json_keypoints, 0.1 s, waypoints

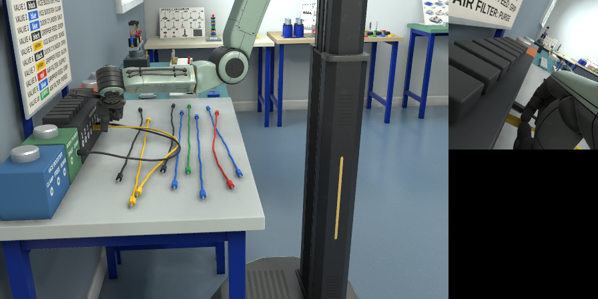R 599 -10 901, 19 -24 -95, 1 -97 25, 0, tips 22 47 128, 24 67 131, 9 53 84, -13 50 75. Base. Camera 277 1443 1357, -3 -94 -35, -100 4 -1
{"arm": {"points": [575.5, 18.5, 1014.9, 598.7, -0.7, 898.3, 598.9, -20.1, 903.3], "thumb": [21.6, 47.1, 128.2], "index": [24.4, 67.3, 131.4], "middle": [8.5, 52.5, 83.7], "ring": [-13.3, 49.6, 74.6]}, "base": [0.0, 0.0, 0.000]}

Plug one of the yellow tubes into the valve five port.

{"arm": {"points": [584.3, 18.1, 1013.8, 607.9, -0.7, 897.2, 608.2, -20.1, 902.1], "thumb": [23.6, 54.7, 124.8], "index": [26.2, 59.6, 126.8], "middle": [8.4, 52.0, 84.7], "ring": [-13.3, 49.5, 74.2]}, "base": [0.2, 0.0, -0.001]}
